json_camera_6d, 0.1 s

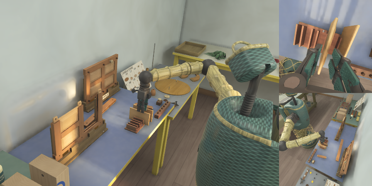R 17 106 1693, -9 89 44, 45 -36 82, 29. Base. Camera 995, 8 -88 -46
{"arm": {"position": [0.017, 0.106, 1.693], "rotation": [-0.888, -0.274, 0.369, 0.451, -0.362, 0.816], "gripper": 0.029}, "base": [0.000, 0.000, 0.000]}

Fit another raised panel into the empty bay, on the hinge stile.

{"arm": {"position": [0.016, 0.121, 1.701], "rotation": [-0.888, -0.275, 0.369, 0.451, -0.361, 0.817], "gripper": 0.030}, "base": [0.000, 0.000, 0.000]}
